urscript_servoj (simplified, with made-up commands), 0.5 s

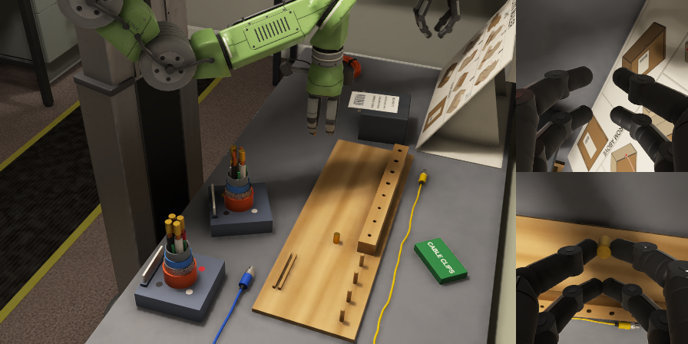R joints -49 -19 47 79 51 -135 -12, 316 76 943, 0 1 -100, -37 93 1, 8, tips 19 -10 147, 18 14 147, -18 7 146, -18 -7 146. L joints 54 38 -27 103 118 150 -81, 354 574 978, 0 0 -100, 82 58 0, 15, tips 18 16 147, 18 -15 147, -18 -15 147, -18 15 147. Torso joints 847. Base. Camera 794 -866 1626, -45 66 -61, 83 56 0
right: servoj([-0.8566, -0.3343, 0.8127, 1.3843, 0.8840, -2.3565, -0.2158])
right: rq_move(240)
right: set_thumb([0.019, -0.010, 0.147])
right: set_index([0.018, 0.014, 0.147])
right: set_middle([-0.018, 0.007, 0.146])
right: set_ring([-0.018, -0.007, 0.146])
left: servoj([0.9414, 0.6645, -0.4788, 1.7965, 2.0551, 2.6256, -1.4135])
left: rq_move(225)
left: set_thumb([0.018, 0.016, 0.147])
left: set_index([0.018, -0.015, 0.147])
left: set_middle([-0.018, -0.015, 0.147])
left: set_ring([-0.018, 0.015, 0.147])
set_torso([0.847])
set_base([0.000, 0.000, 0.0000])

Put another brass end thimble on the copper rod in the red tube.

right: servoj([-0.8047, -0.5363, 0.8921, 1.5853, 1.0005, -2.5178, -0.5278])
right: rq_move(255)
right: set_thumb([0.019, -0.005, 0.145])
right: set_index([0.018, 0.008, 0.145])
right: set_middle([-0.018, 0.003, 0.145])
right: set_ring([-0.018, -0.003, 0.145])
left: servoj([0.9413, 0.6644, -0.4784, 1.7960, 2.0559, 2.6240, -1.4123])
left: rq_move(224)
left: set_thumb([0.018, 0.016, 0.146])
left: set_index([0.018, -0.016, 0.147])
left: set_middle([-0.018, -0.016, 0.147])
left: set_ring([-0.018, 0.016, 0.147])
set_base([0.000, 0.000, -0.0001])
